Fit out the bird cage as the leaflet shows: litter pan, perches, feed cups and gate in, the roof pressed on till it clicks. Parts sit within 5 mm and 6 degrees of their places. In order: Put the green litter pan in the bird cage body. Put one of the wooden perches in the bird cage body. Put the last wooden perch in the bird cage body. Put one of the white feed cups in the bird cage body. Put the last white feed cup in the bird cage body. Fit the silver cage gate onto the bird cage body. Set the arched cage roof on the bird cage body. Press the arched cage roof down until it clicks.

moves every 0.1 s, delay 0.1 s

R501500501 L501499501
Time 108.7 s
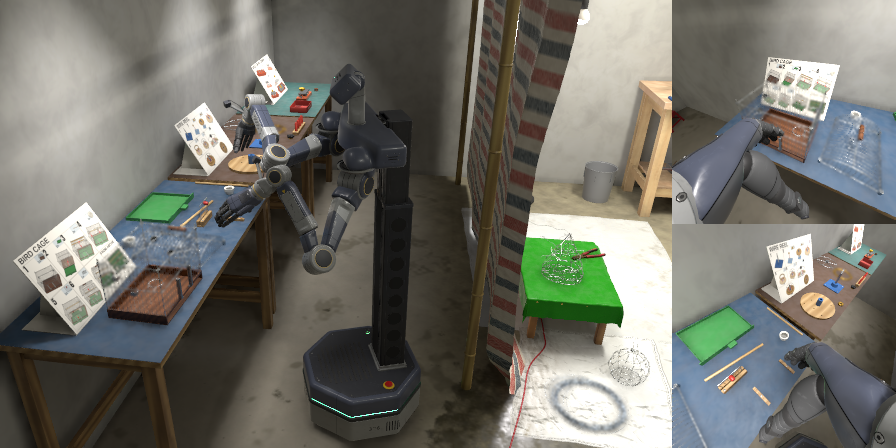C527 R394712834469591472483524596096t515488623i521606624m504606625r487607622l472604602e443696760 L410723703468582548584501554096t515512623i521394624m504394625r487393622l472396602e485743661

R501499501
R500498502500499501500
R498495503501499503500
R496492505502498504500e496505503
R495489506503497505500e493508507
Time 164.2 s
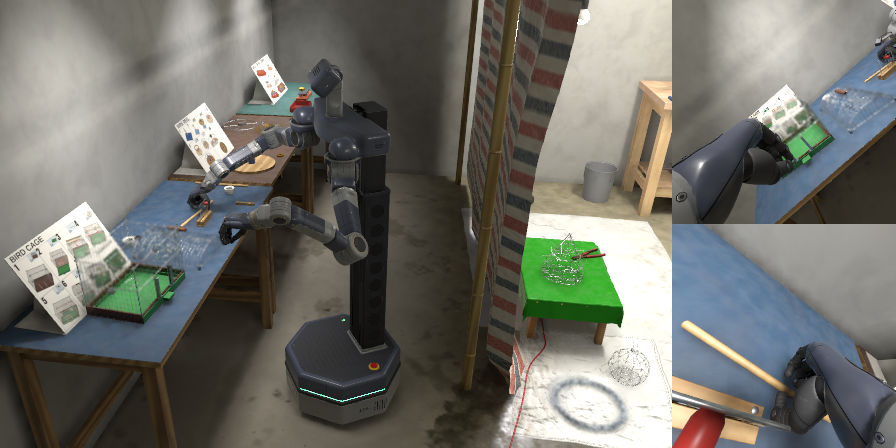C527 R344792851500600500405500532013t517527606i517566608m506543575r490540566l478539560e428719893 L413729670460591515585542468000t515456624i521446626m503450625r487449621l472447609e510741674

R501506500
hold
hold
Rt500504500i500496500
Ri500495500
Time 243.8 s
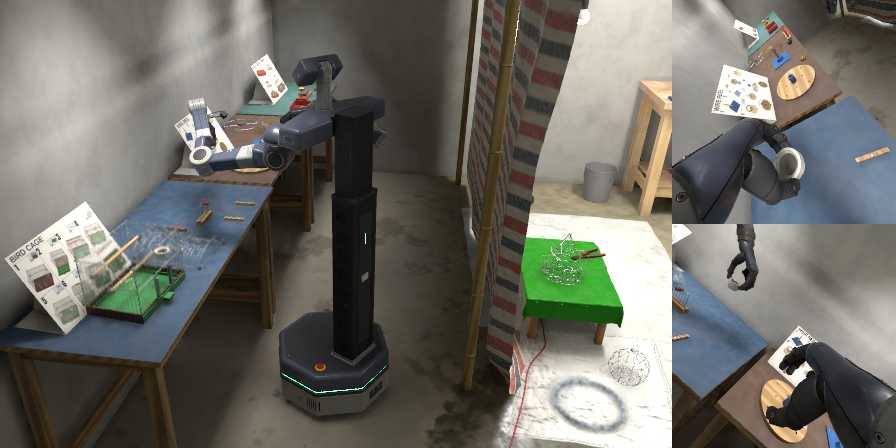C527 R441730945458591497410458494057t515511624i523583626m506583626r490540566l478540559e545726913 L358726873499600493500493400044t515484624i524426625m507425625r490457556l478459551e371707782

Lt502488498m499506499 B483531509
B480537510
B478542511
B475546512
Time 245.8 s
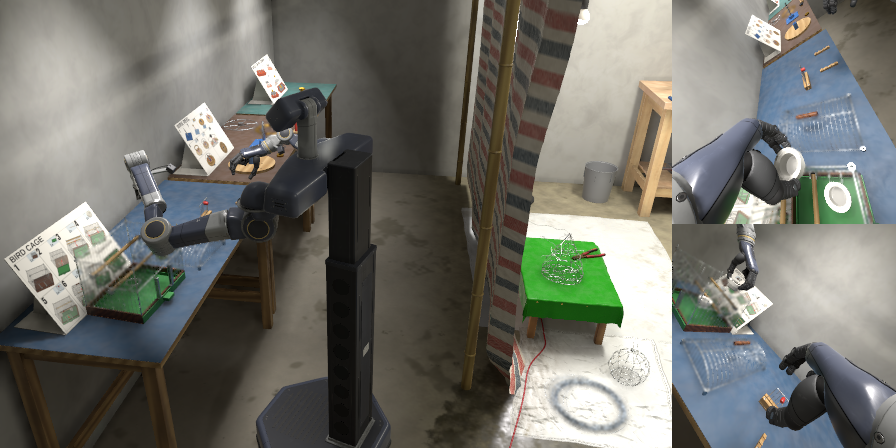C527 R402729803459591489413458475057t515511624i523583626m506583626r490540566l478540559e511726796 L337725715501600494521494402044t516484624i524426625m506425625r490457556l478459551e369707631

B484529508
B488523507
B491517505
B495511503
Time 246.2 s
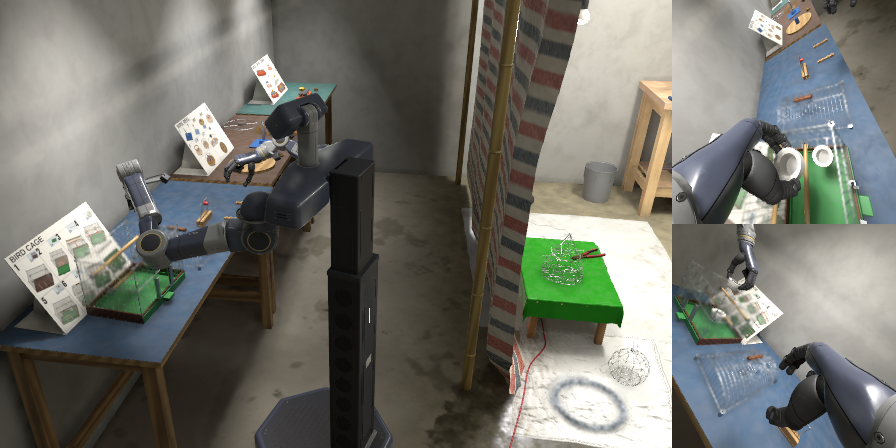C527 R400729786460591488414458473057t515511624i523583626m506583626r490540566l478540559e509726782 L337725696501600494523494403044t516484624i524426625m506425625r490457556l478459551e371707613

hold
hold
hold
Lt499488498i499506499
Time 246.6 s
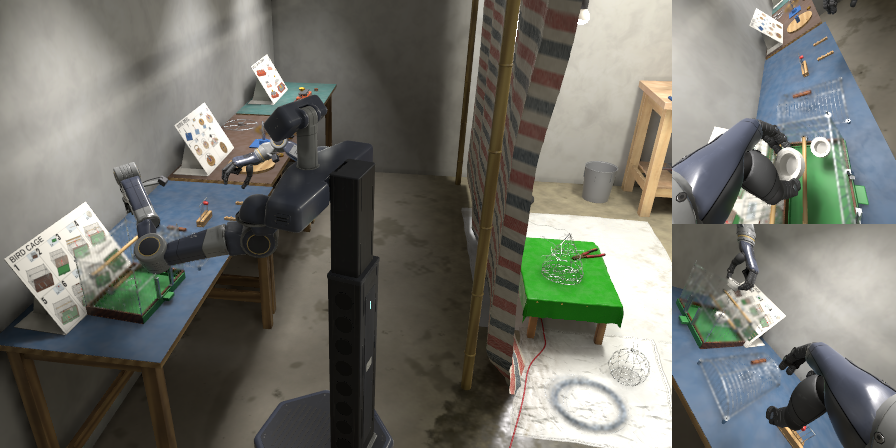C527 R399729783460591488414458472057t515511624i523583626m506583626r490540566l478540559e508726779 L336726693501600494524494403044t516484624i524426625m506425625r490457556l478459551e371707609

hold
hold
hold
hold
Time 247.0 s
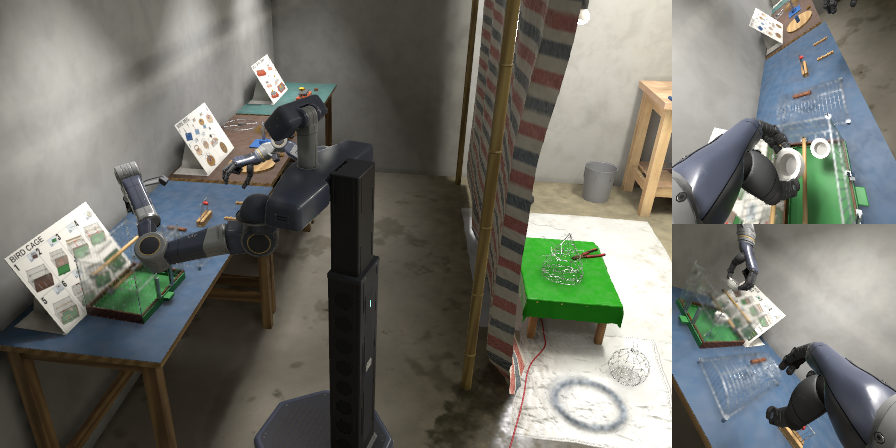C527 R399729783460591487414458472057t515511624i523583626m506583626r490540566l478540559e508726779 L337725693501600494524493403044t514484624i524426625m506425625r490457556l478459551e371707609

hold
L500500490
L498501478
L496501467500499500500
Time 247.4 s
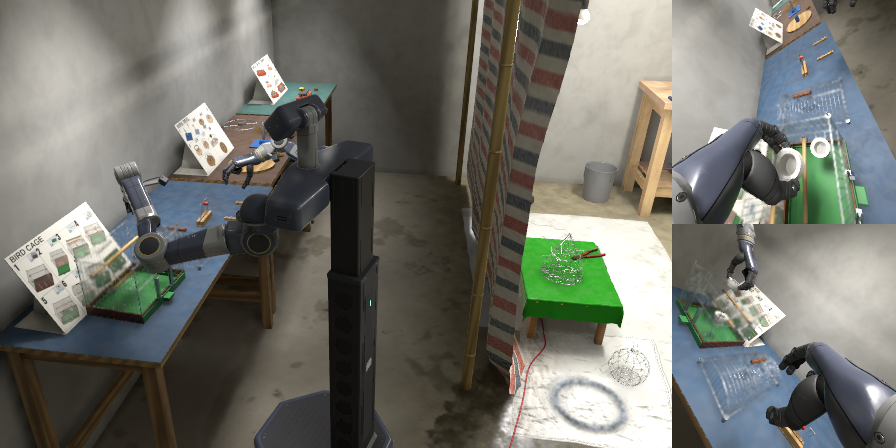C527 R399729783460591487414458472057t515511624i523583626m506583626r490540566l478540559e508726779 L337726692501600493524493403044t514484624i524426625m506425625r490457556l478459551e371707608

L495501460
L494502456500499499500t502488498e507506473
L494503456e509505471
L495502459
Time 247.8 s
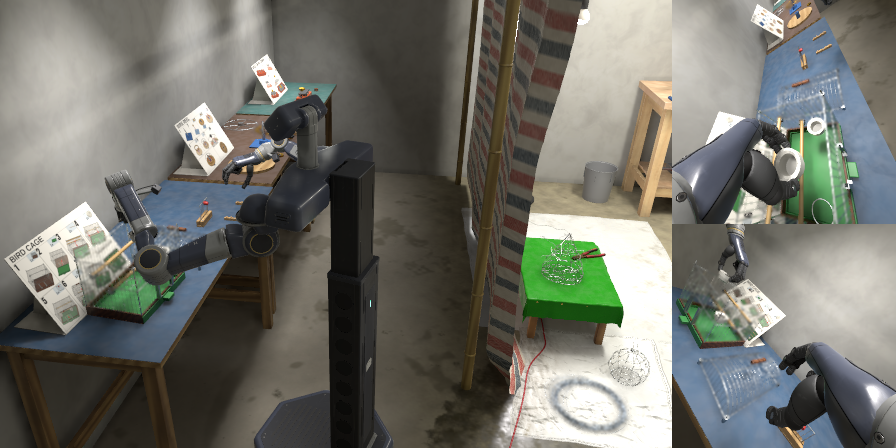C527 R399729783460591487414458472057t515511624i523583626m506583626r490540566l478540559e508726779 L334727673502600494526493404044t515484624i524426625m506425625r490457556l478459551e375711593

L496502465500499500500
L497501475
L498500484
L500500492
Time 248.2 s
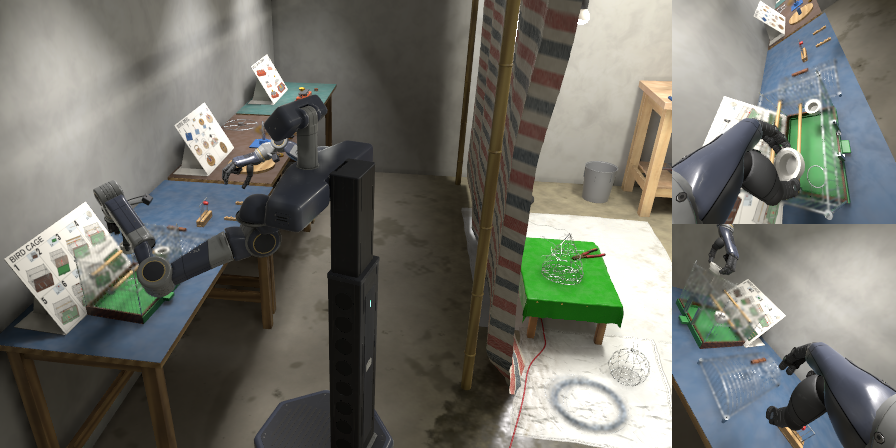C527 R399729783460591487414458472057t515511624i523583626m506583626r490540566l478540559e508726779 L332727661501600494526494404044t515484624i524426625m506425625r490457556l478459551e378714587

L501500496
L501500499499500500500
hold
hold
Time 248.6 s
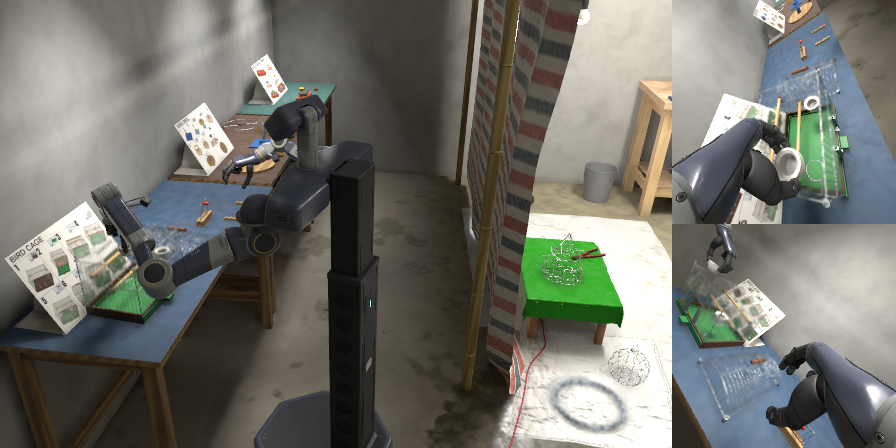C527 R399729783460591487414458472057t515511624i523583626m506583626r490540566l478540559e508726779 L332728658502600493526493404044t515484624i524426625m506425625r490457556l478459551e379714586

L501499499
L501500499
L500508500501500500500
L500518501
L501526500
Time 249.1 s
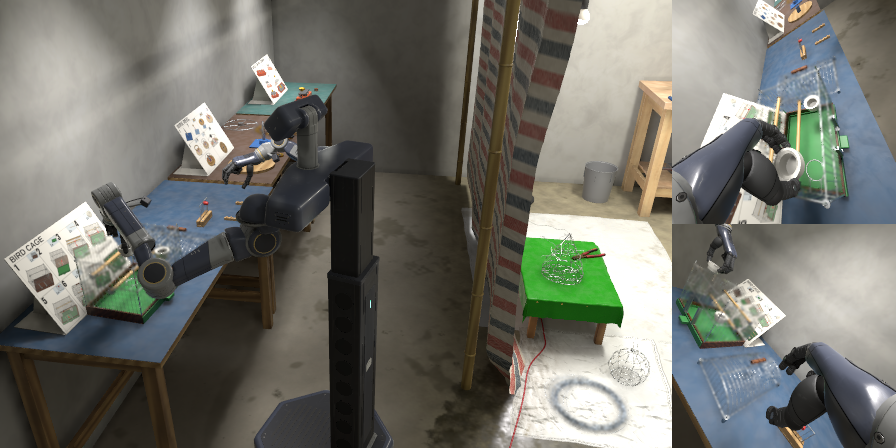C527 R399729783460591487414458472057t515511624i523583626m506583626r490540566l478540559e508726779 L332729659502600493526493404044t515484624i524426625m506425625r490457556l478459551e379715586

L501532499e507517497
L501534499t500488499m501506498e508518497
L501533499e508518498
L501527499
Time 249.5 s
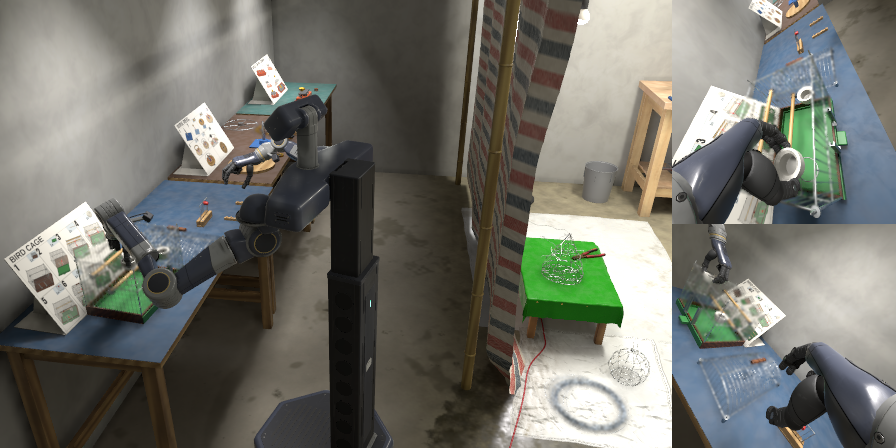C527 R399729783460591487414458472057t515511624i523583626m506583626r490540566l478540559e508726779 L332743659502600493526493404044t515484624i524426625m506425625r490457556l478459551e382722585

L501519499
L501514499
L501512499
L500510499
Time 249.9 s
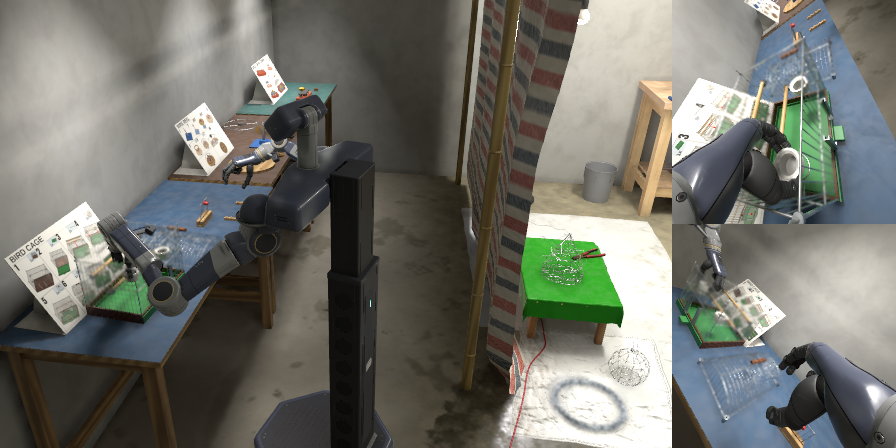C527 R399729783460591487414458472057t515511624i523583626m506583626r490540566l478540559e508726779 L332753659502600494526493404044t515484624i524426625m507425625r490457556l478459551e385728585

L500509499
L501508499
L501507499
L501504500
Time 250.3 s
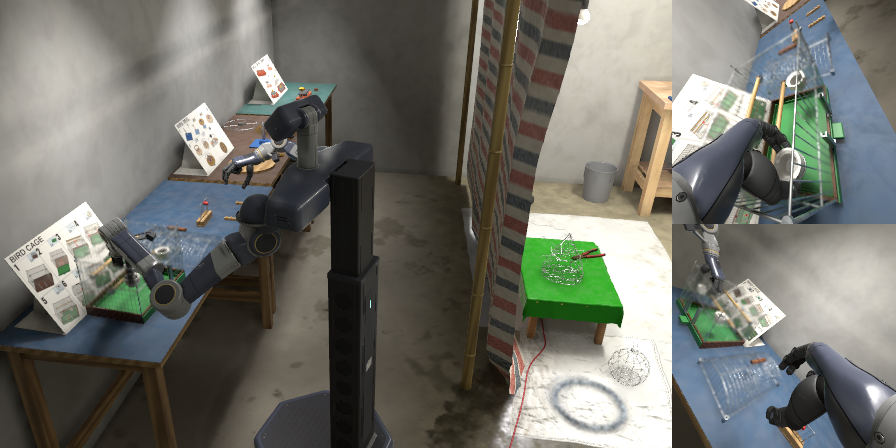C527 R399729783460591487414458472057t515511624i523583626m506583626r490540566l478540559e508726779 L331757659502600494526493404044t515484624i524426625m507425625r490457556l478459551e386730585

L501502500
hold
hold
Lt501491499i499504499m499504499
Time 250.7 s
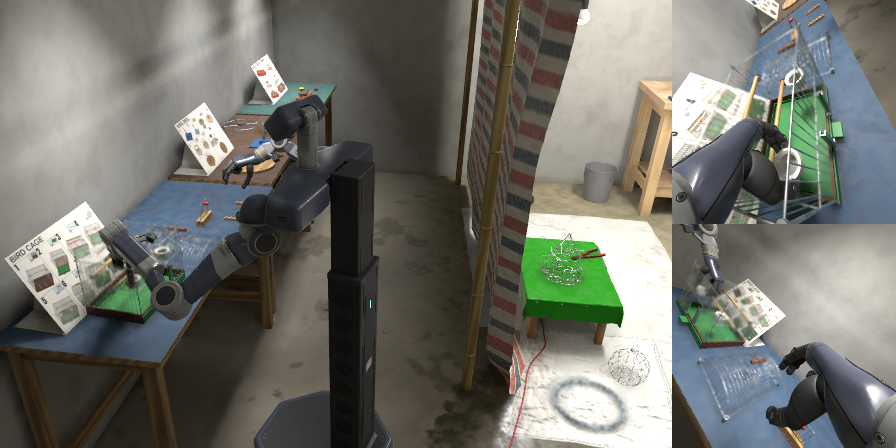C527 R399729783460591487414458472057t515511624i523583626m506583626r490540566l478540559e508726779 L331759659502600494526493404044t515485624i524426625m507425625r490457556l478459551e386731585

Lt500497500i500501500m500501500
Lt500501500i500499500m500499500
Lt500502500i500498500m501498500
Lt500503500i500497500m500497500
Lt500504500i500496500m500496500
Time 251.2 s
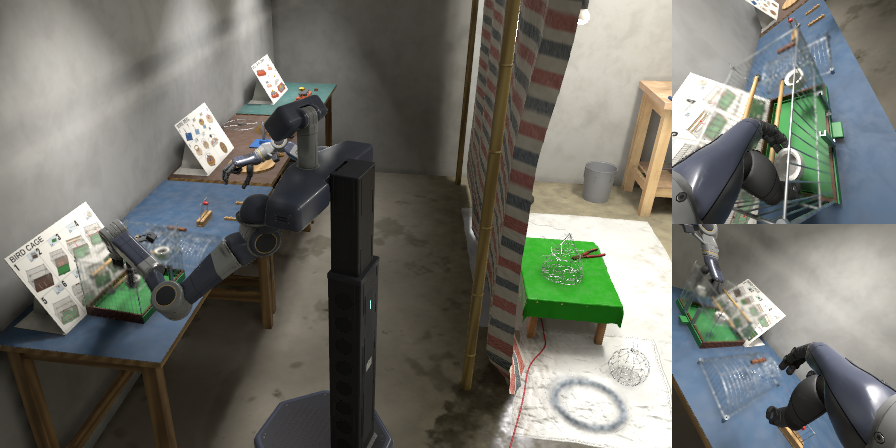C527 R399729783460591487414458472057t515511624i523583626m506583626r490540566l478540559e508726779 L332759659502600494526493404047t515486624i524425625m507424625r490457556l478459551e386731585

Li500493500m500494500r500502504l500501504
Lt500501500m500496500r500501504l500501503
Lr500502507l501502506
Ll500501503
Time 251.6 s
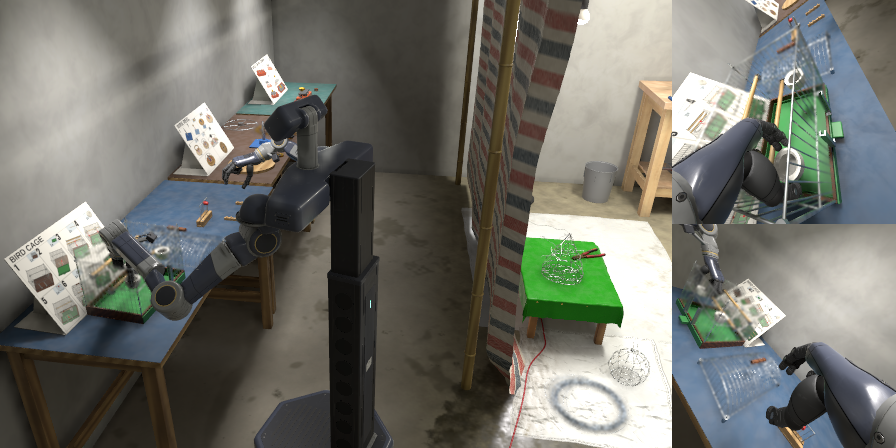C527 R399729783460591487414458472057t515511624i523583626m506583626r490540566l478540559e508726779 L332759659502600494526493404057t514490624i524418625m507418625r490458559l478459553e386731585

L501498499r500500503
L501492499r500500502l500500502
L501485499r500500502
L501480499
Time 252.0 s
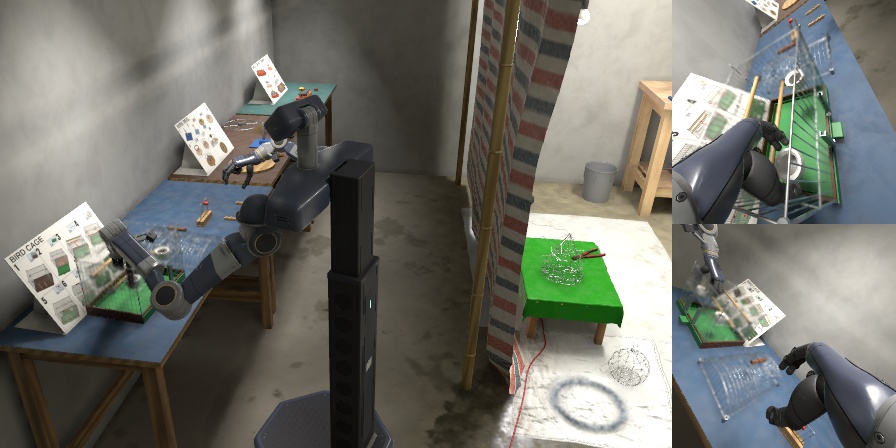C527 R399729783460591487414458472057t515511624i523583626m506583626r490540566l478540559e508726779 L331757659502600494526493404057t514489624i524417625m507418625r490459563l478461557e386731585

L501476499r500500502l501500502e493485500
L501468500e491480500
L501460499e489477502
L501456499e488474504
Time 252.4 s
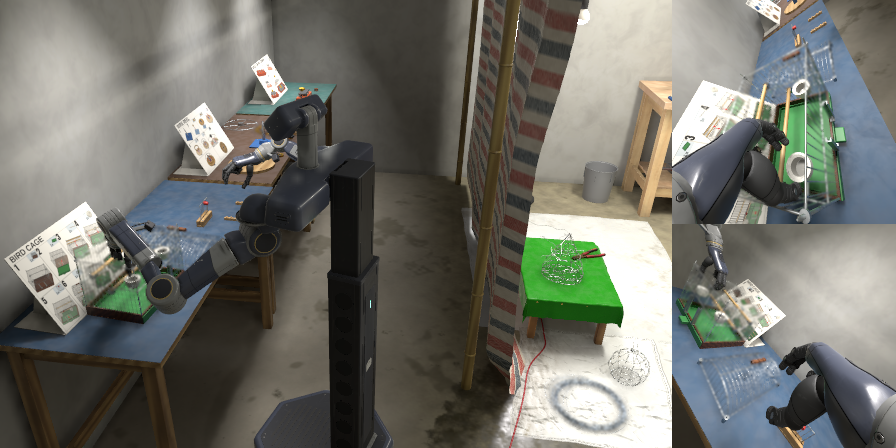C527 R399729783460591487414458472057t515511624i523583626m506583626r490540566l478540559e508726779 L332744659501600494526493404057t514489624i524417625m507418625r490459566l479461560e382722585

L501457500
L501467500
L501480499
L501490499
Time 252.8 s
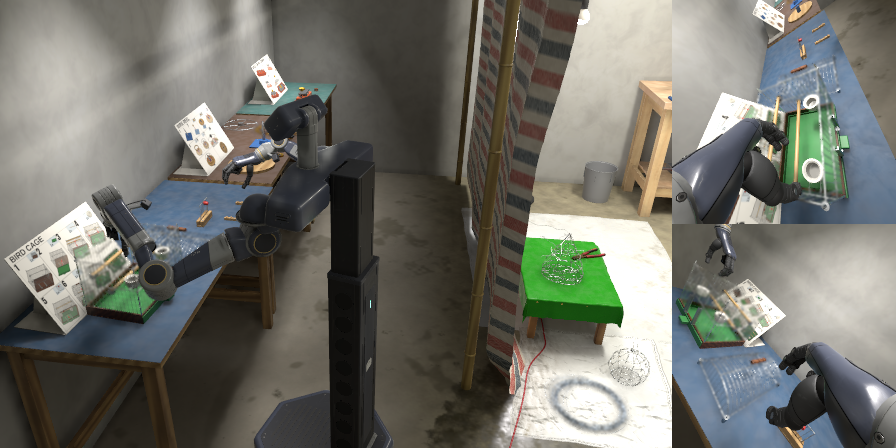C527 R399729783460591487414458472057t515511624i523583626m506583626r490540566l478540559e508726779 L332729659501600494526493404057t514489624i524417625m507418625r490459566l479461560e379714586

L500496499
R501499499 L500498499
hold
hold
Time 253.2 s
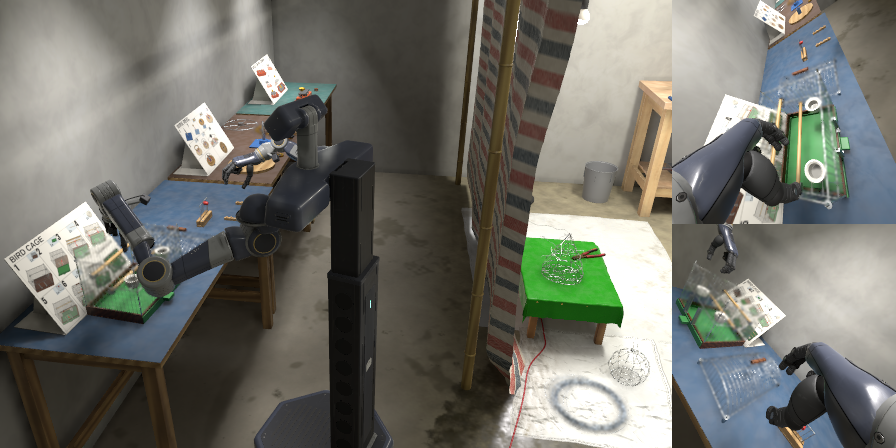C527 R399729783460591487414458472057t515511624i523583626m506583626r490540566l478540559e508726779 L332726659502600494526493404057t514489624i524417625m507418625r490459566l479461560e378713587

hold
Rt500498500i499503500m499495498
Rt500491501i497511501m499481489
Rt500483500i494518499m499468472
Rt500481499i494518498m500468460
Rt500486498i495511498m502482463
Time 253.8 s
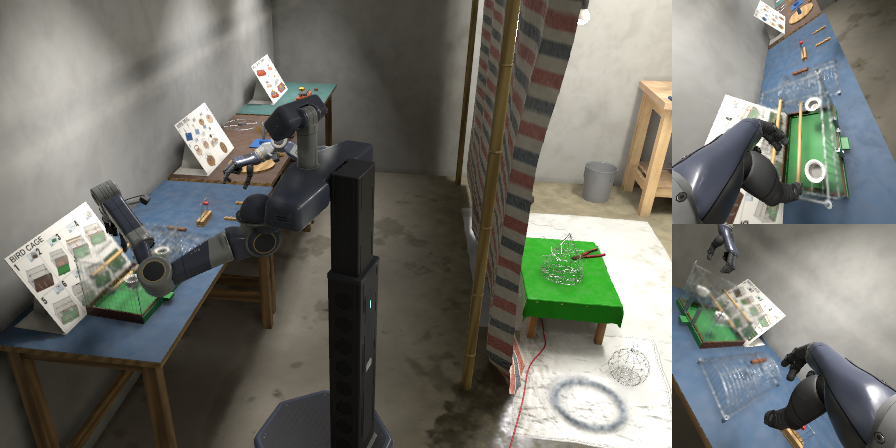C527 R399729783460591487414458472062t515501625i520594626m504562613r490540566l478540559e508726779 L331726659502600494526493404057t514489624i524417625m507418625r490459566l479461560e378713587

hold
Rm500499491
Rm500500497
Rt500504501i499496501 L501499498501500500500
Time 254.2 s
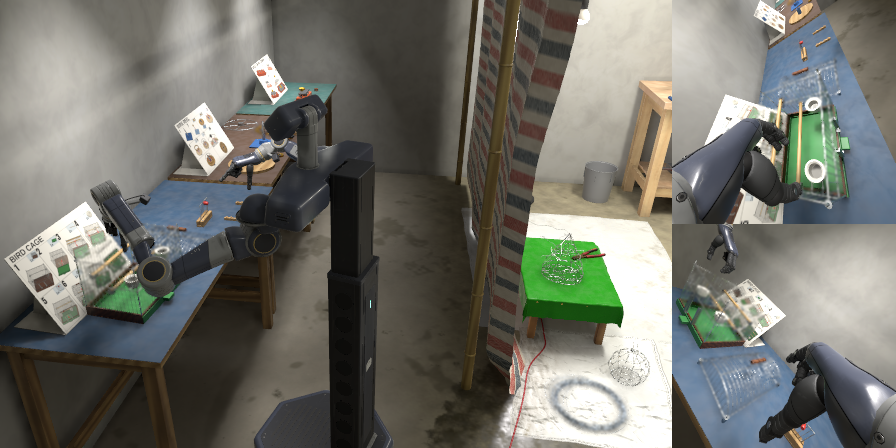C527 R399729783460591487414458472071t515488623i516604624m506544576r490540566l478540559e508726779 L331726659502600494526493404057t514489624i524417625m507418625r490459566l479461560e378713587

R499501502498503501500t500512501i499488501m500500499 L502497490504499501500
R497504505496506502500t500516501i500488500 L503494481508497503500
R495507508495510503500t500513500i500491499 L504490470512496504500
R492508510493513504500t500512500i500491499 L505488463515496505500e524522472
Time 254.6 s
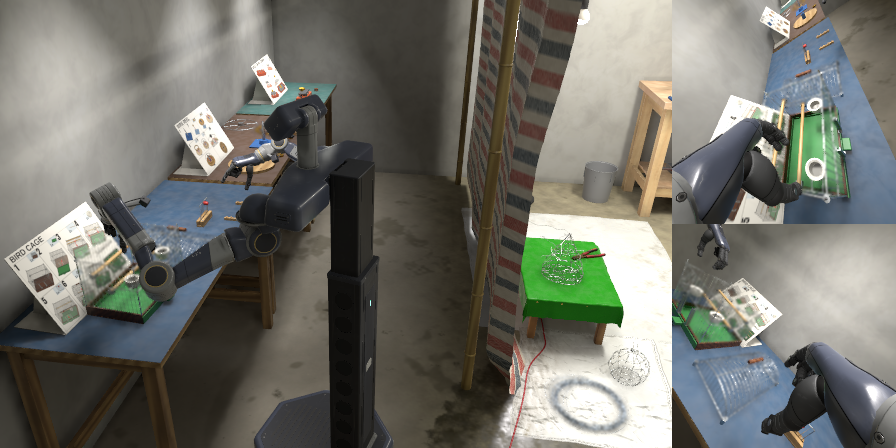C527 R398730785458590486413456478054t515499624i515592626m506544574r490540566l478540559e508728778 L332725655500600500528500404057t514489624i524417625m507418625r490459566l479461560e381716583

R491509512492514505500t500513500i500487500 L505491464516495505500e528526474
R490511514492515505500t500514500i500487500 L504496468516495505500
R490511514491516505500t500511500i500487500 L503507475516496505500
R490511514491516505500t500509500i500495500 L503517483515496505500
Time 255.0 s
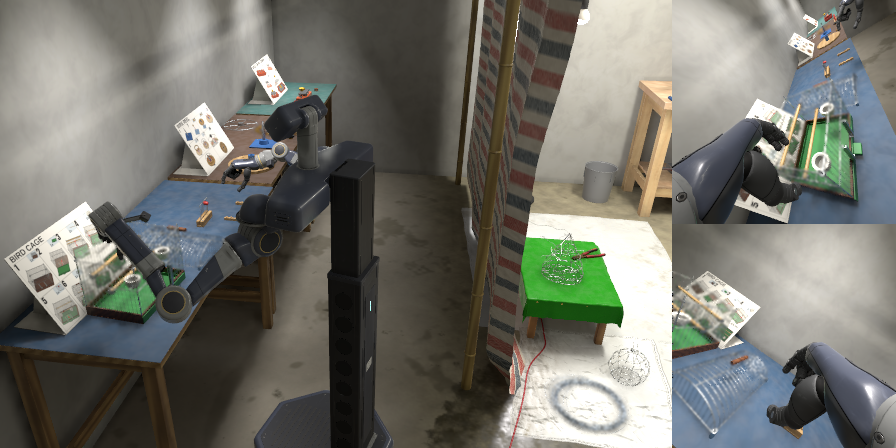C527 R394734790449585486414449501031t515515624i515578625m506544574r490540566l478540559e509734774 L333721641490597523534525409057t514489624i524417625m507418625r490459566l479461560e393727572

R491511514492515505500t500506500i500495500e500510493 L502518491510497504500
R491511514492515505500t500502500i500496500e500509494 L502513496506498502500
R491511514492515505500t500499500i500499500e498509494 L501507499503499501500
R490510513491515506500t501504499i501495499m500500499r500500499 L501503500
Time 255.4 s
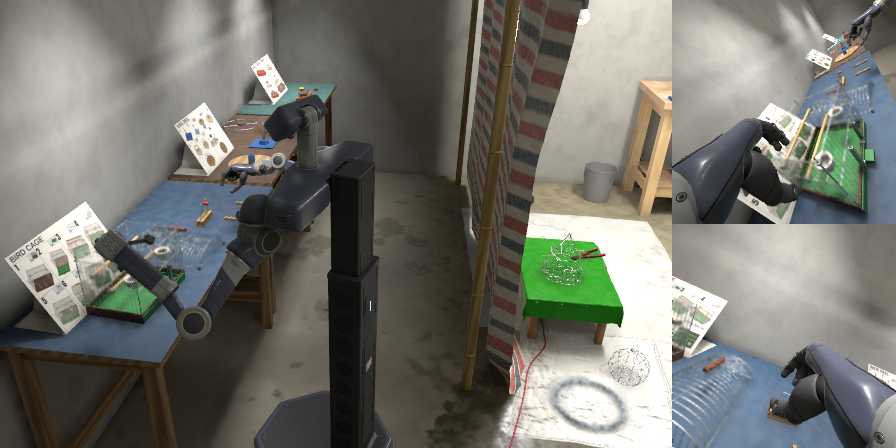C527 R389739796440579488421445528019t515523624i515571625m506544574r490540566l478540559e509739771 L334728636483591538537542417057t514489624i524417625m507418625r490459566l479461560e403741573

R490510513491516505500t500502500i500499500m500500501r500501500
R490511513492516505500t500503500i500496500m500500499r500500499
R490511513492515505500t500506499i500493499m500500498r500501498l501500498
R490511513491515505500t500502500i500499500m500501500r500499500l501499500
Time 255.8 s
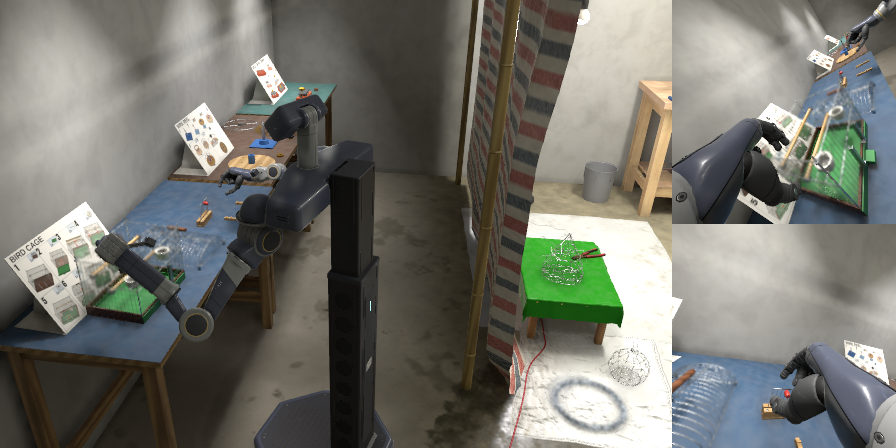C527 R383744803432573492436445553016t515525624i515569625m506544574r490540566l478540559e506744768 L333729637483591539537542417057t514489624i524417625m507418625r490459566l479461560e404742573

R490510513491516505500t500498500i500503500m500500501r500500501
R490510513492516505500
R490511513492516505500l500500501
R491511513491516505500
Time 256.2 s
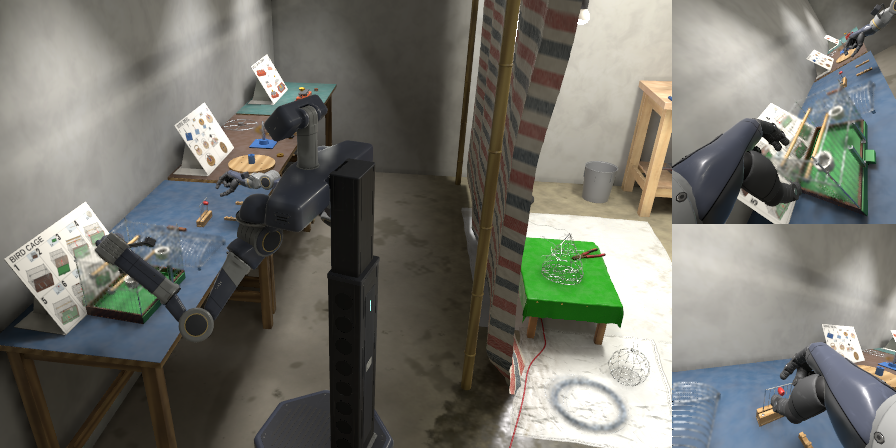C527 R378748809425567499454449573015t515526624i516568625m506544574r490540566l479539559e496754760 L334729637483591539537542417057t514489624i524417625m507418625r490459566l479461560e404742573

R491511513491515505500
R490511514491515505500
R490511513491516505500
R490511513492516505500
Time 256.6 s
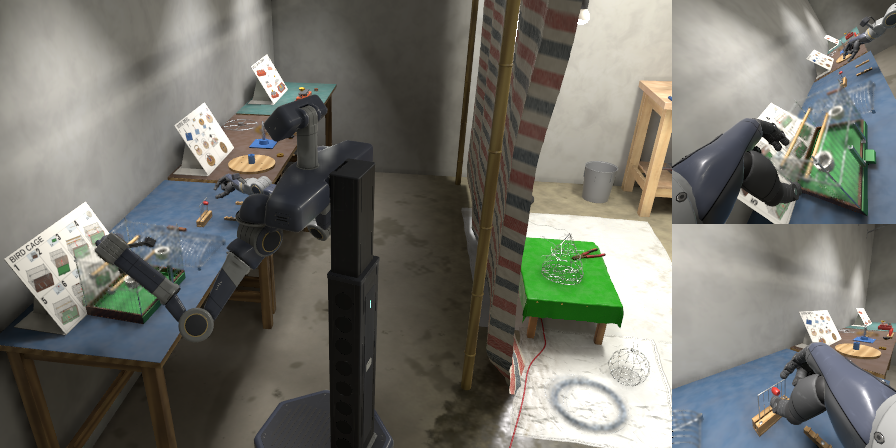C527 R373753815421561508476458588017t515525624i516569625m506544574r490540566l479539560e484761752 L333729636483591539537542417057t514489624i524417625m507418625r490459566l479461560e404742573

R490510513492516505500
R490509513492516505500
R491508511492514504500
R493506509494511504500e483495501
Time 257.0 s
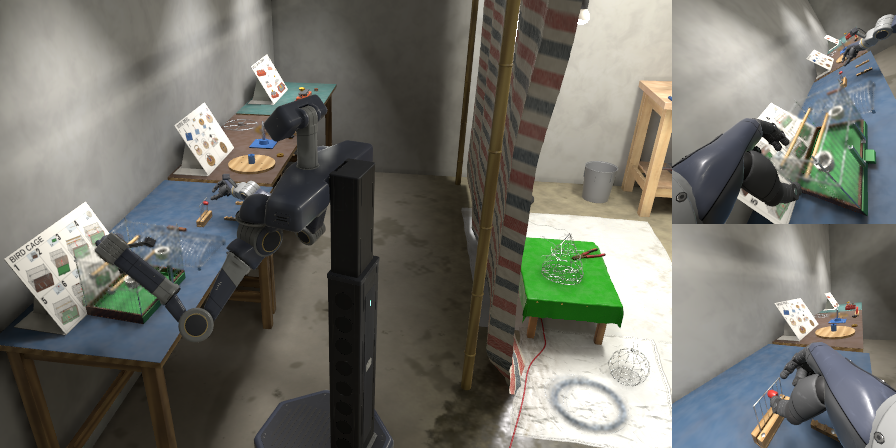C527 R368758821420557519501470595017t515525624i516569625m506544574r490540566l479539560e472762747 L333729636483591539537542417057t514489624i524417625m507418625r490459566l479461560e404742573

R496504507496508503500
R498502504497505501500
hold
R501500501
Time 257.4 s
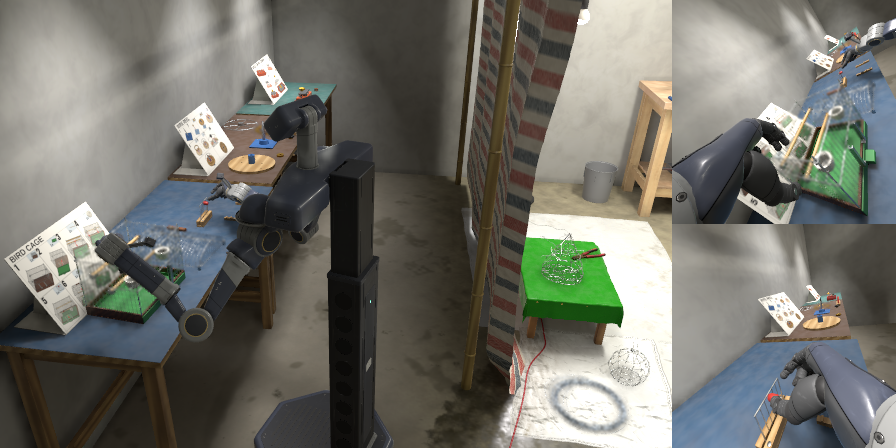C527 R365761825421556525514477596017t515525624i516569625m506544574r490540566l479539560e467760747 L333729636483591539537542417057t514489624i524417625m507418625r490459566l479461560e404742573

R501500500
hold
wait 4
L501499501
R501500499
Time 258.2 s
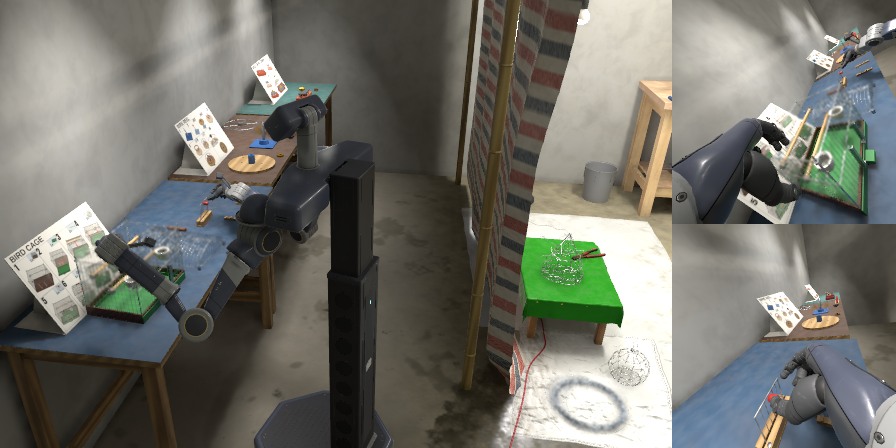C527 R365761825421556525514477596017t515525624i516569625m506544574r490540566l479539560e467760747 L333729636483591539537542417057t514489624i524417625m507418625r490459566l479461560e404742573

hold
hold
R501499500
R500500500500500501500
R498508501499501503500
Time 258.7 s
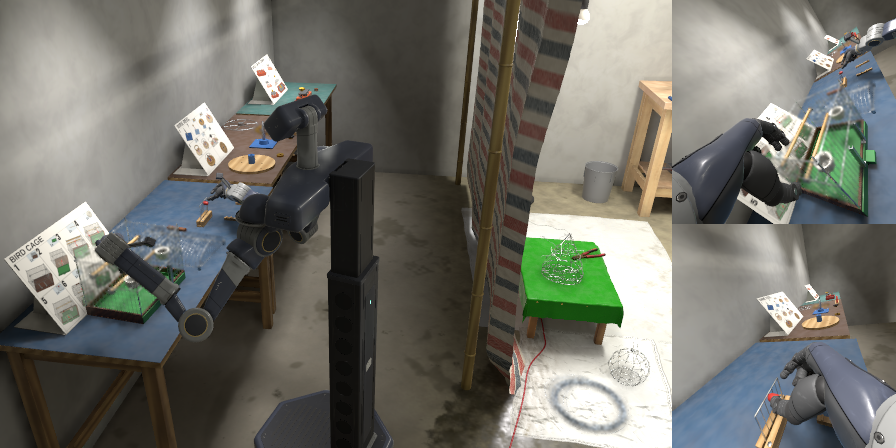C527 R365761825421556525514477596017t515525624i516569625m506544574r490540566l479539560e467760747 L333729637483591539537542417057t514489624i524417625m507418625r490459566l479461560e404742573

R496517503499501504500
R493518504
R491514504
R492510502
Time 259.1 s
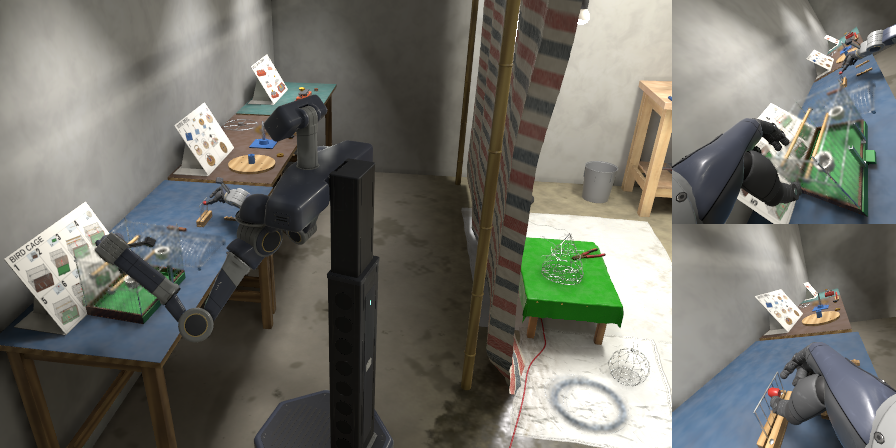C527 R363766826419553525516479596017t515525624i516569625m506544574r490540566l479539560e465760746 L333729637483591539537542417057t514489624i524417625m507418625r490459566l479461560e404742573

R495507502
R497503501
hold
hold
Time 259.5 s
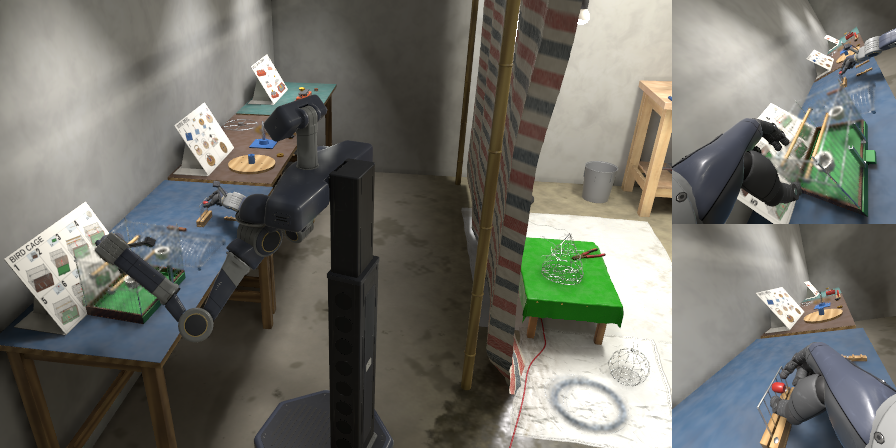C527 R360770827419553525516479596017t515525624i516569625m506544574r490540566l479539560e462759746 L333729637483591539537542417057t514489624i524417625m507418625r490459566l479461560e404742573

Rt500504500i499498500
Ri499497500
Rt500504500i500497500
Rt500503500i500496500
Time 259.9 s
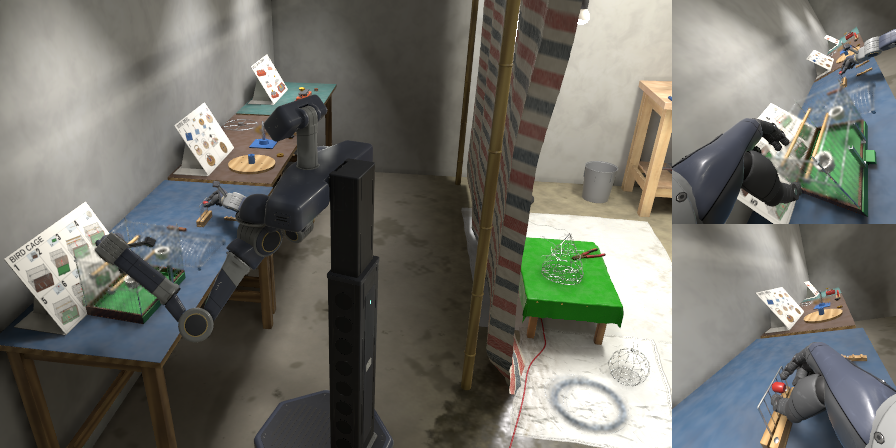C527 R360770827419553525516479596012t515528624i515567625m506544574r490540566l479539560e462759746 L333729637483591539537542417057t514489624i524417625m507418625r490459566l479461560e404742573

Rt500503500i500496500
Rt500503500i500496500
Rt500503500i500496500
Rt500503500i501496500
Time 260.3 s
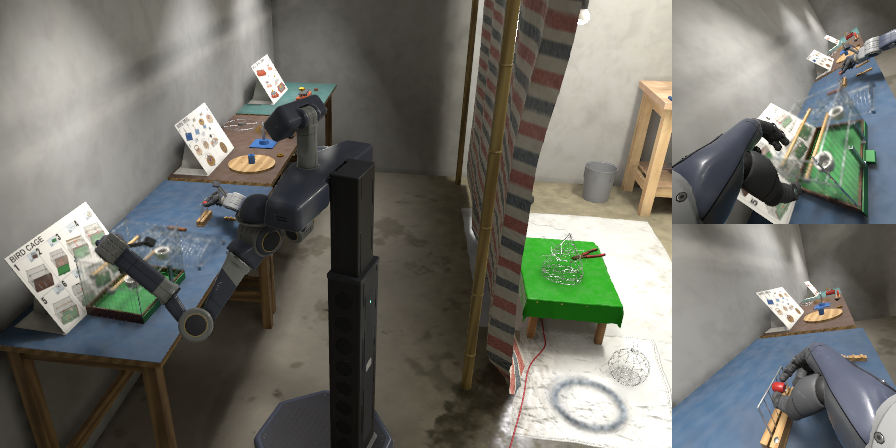C527 R360770827419553525516479596007t515531624i515563625m506544574r490540566l479539560e462759746 L333729637483591539537542417057t514489624i524417625m507418625r490459566l479461560e404742573

Rt500503500i501496500
Rt499503500i500498500
Rt500501499i500498499
Rt500505498i500494498m500500498r500500497l500501498
Rt501507498i501492498m500500497l501500497
Ri501493498m500500497r500500497l501500497
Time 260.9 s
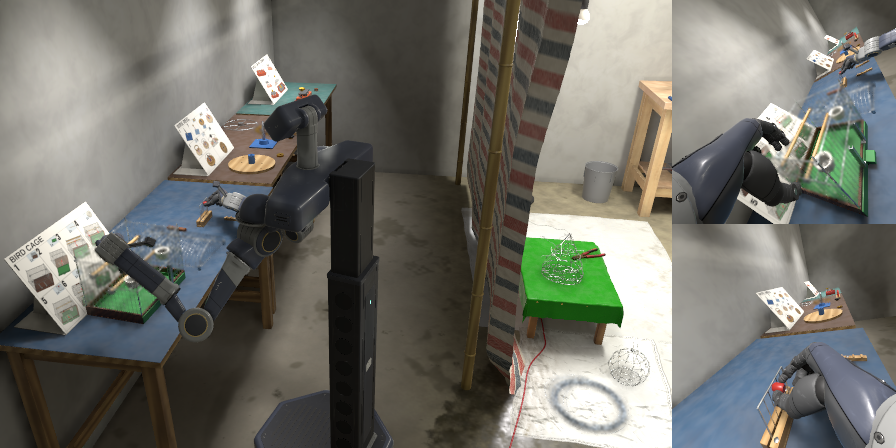C527 R360770827419553525516479596003t515534624i516560625m506544573r490540565l479539559e462759746 L333729637483591539537542417057t514489624i524417625m507418625r490459566l479461560e404742573

Ri501493498m500500497r500500497l501500497
R501495500t500508498m500500497r500500497
R501490500i501492498m500500497r500500497l500500498
R501483500m500500497r500500497l500500498
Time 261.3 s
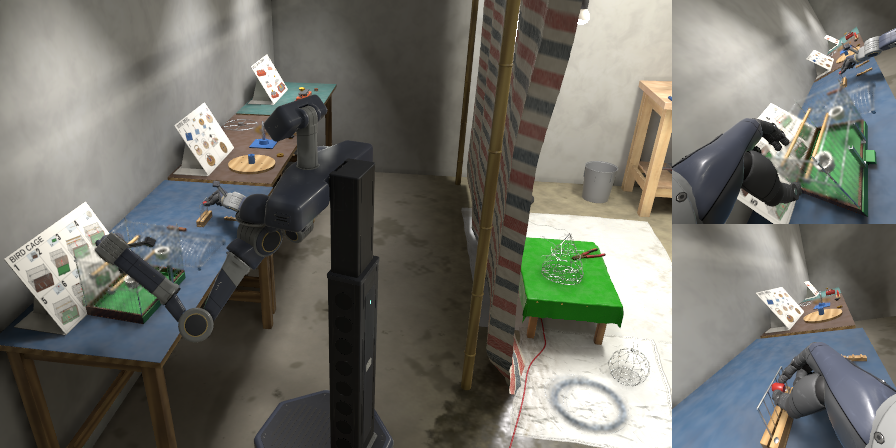C527 R360769827419553525516479596002t516534624i516559625m506544570r490540562l479539555e462759746 L333729637483591539537542417057t514489624i524417625m507418625r490459566l479461560e404742573

R502481500t500501500i500499500m500500497l500500498
R502482500t500501500i500499500m500500497r500501498l500501498
R501486500t499497502i499502502m500500508r500500507l500500506
R500492500t500500502i500500502
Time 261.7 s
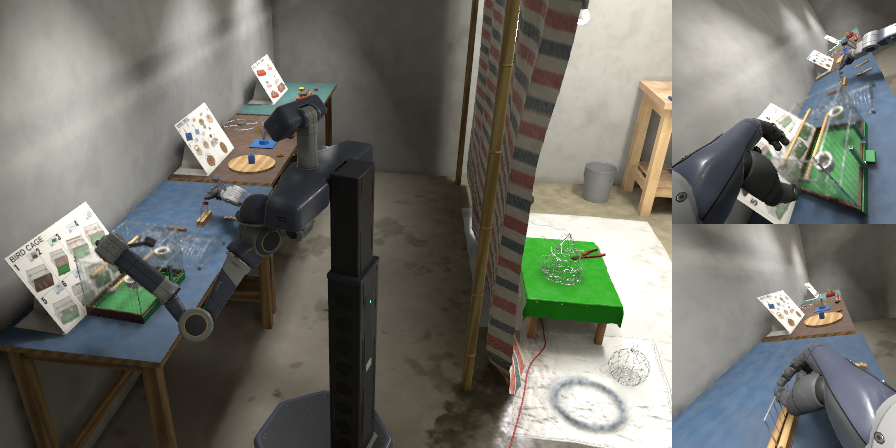C527 R360762827419553525516479596000t516540623i517553624m507544566r490540559l479540553e462758747 L333729637483591539537542417057t514489624i524417625m507418625r490459566l479461560e404742573

R501496500t500501501i500498501
Rt500504500i501496499l500500502
Rt500503499i501496499
Rt500507498i501493498m500500498r500501498l500500499
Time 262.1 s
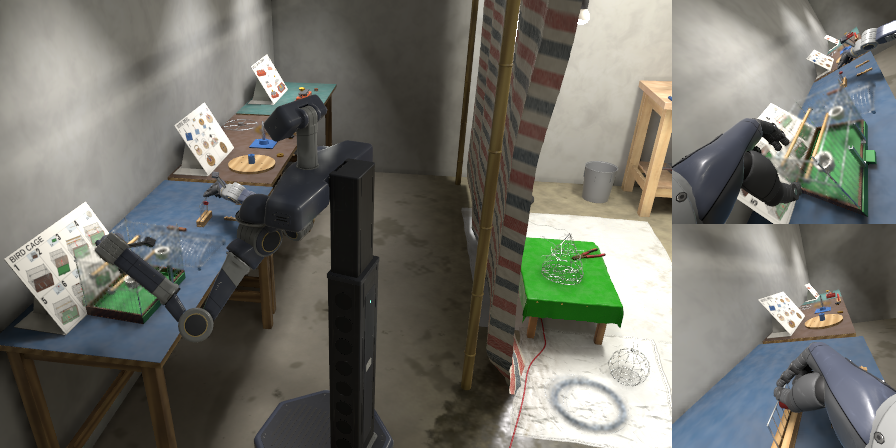C527 R360760827419553525516479596000t515540625i517552626m506544575r490540566l479539560e462758748 L333729637483591539537542417057t514489624i524417625m507418625r490459566l479461560e404742573

Rt501506498i501494498m500500497r500500497l501500497
R503501500t500503499i500496499r500500498l501500498
R506504500t500496500i499505500m500499500l501500500
R507505500t500487500i499514500m500500502r500500502l500500502
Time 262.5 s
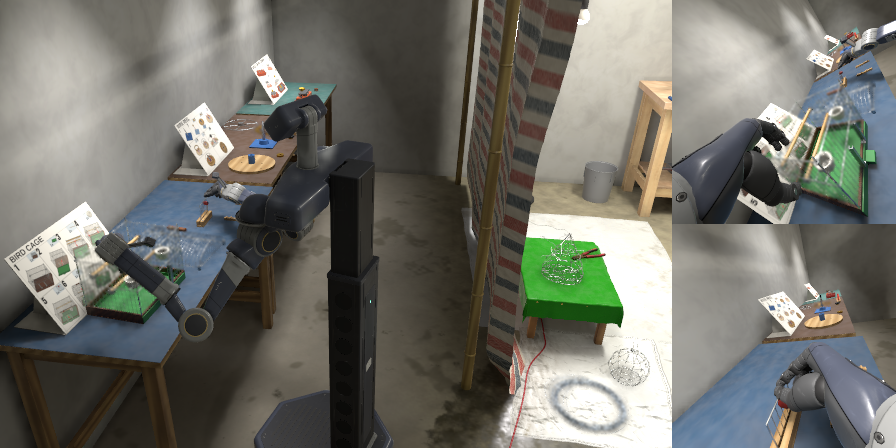C527 R360761827419553525516479596000t515540624i516552626m507544572r490540564l479539557e462758748 L333729637483591539537542417057t514489624i524417625m507418625r490459566l479461560e404742573

Rt500485500i498519500
R502503500i499514499
R502508500i499506499
R502512499499500500500
